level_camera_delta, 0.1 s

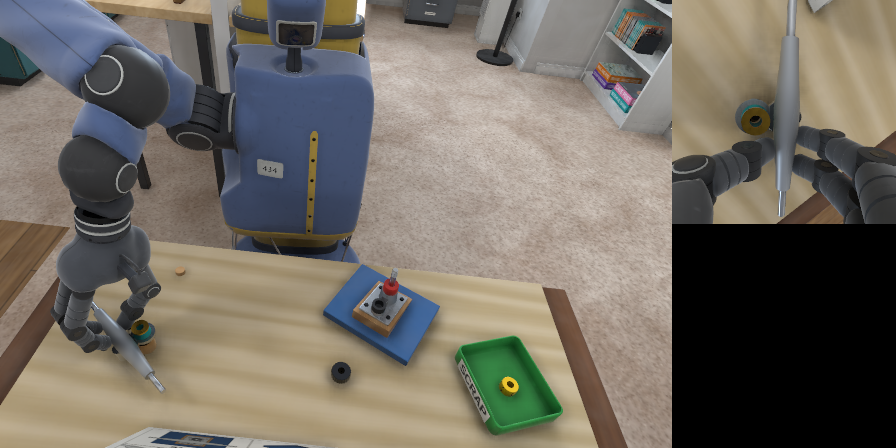R -284 558 340, -16 97 -16, -65 -23 -72, 14, tips 0 -18 175, 15 19 177, -15 17 177. Camera 625, 6 69 72, 100 -8 0

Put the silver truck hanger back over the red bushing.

R503475500500500500486t500527486i500478490m500480491
